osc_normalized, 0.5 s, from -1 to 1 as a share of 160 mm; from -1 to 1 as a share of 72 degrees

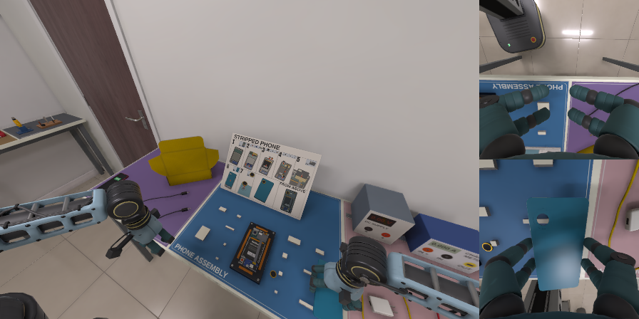R 337 -199 58, 0 0 -100, -21 -98 0, 71, tips 18 -44 131, 19 43 131, -19 43 131, -19 -44 131. L 300 335 132, 0 0 -100, 19 98 0, 24, tips 18 20 109, 19 -20 109, -19 -20 109, -19 20 109. Base. Camera 135 21 647, 77 20 -61, 25 -97 0

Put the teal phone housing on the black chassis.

[0.264, 0.761, 0.042, 0.000, 0.000, 0.000, 0.00, 0.000, 0.000, 0.000, 0.000, 0.000, 0.000, 0.000, 0.000, 0.000, 0.000, 0.000, 0.000, 0.002, 0.002, -0.001, 0.000, 0.000, 0.000, 0.58, 0.000, 0.000, 0.000, 0.000, 0.000, 0.000, 0.000, 0.000, 0.000, 0.000, 0.000, 0.000, 0.000, 0.000, 0.000]
